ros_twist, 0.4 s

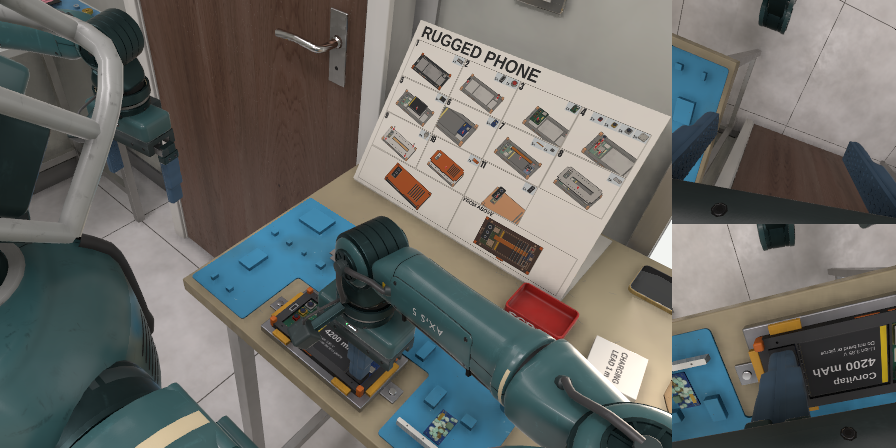R 342 -163 877, 0 0 -100, -1 100 0, 0. L 305 231 982, 0 1 -100, -18 98 1, 110. Base. Camera 15 -400 1495, 55 49 -68, 68 -73 3

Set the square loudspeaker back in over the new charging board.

right_twist: {linear: {x: 0.000, y: 0.000, z: -0.027}, angular: {x: 0.00, y: 0.00, z: 0.00}}
right_gripper: {position: 0.000}
left_twist: {linear: {x: 0.000, y: 0.000, z: 0.000}, angular: {x: 0.00, y: 0.00, z: 0.00}}
left_gripper: {position: 0.110}
cmd_vel: {linear: {x: 0.000, y: 0.000}, angular: {z: 0.000}}
